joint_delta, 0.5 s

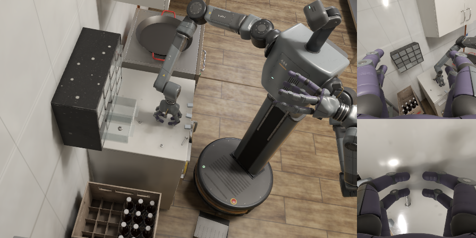R joints 59 75 -100 97 -104 48 -99, 461 -369 862, 5 4 -100, 60 -80 0, 25, tips 22 -22 156, 22 22 156, -22 22 156, -22 -26 160. L joints 25 50 19 133 -65 66 -122, 407 109 1632, 38 -92 -7, -88 -33 -34, 151, tips 22 88 176, 22 -88 176, -22 -88 176, -22 88 176. Torso joints 849. Camera 1226 370 2448, -43 -37 -82, -78 62 13

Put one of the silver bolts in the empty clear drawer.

R468603492582494376472501t500500500i500500500m500500500r500502497 L501501496497499499498500
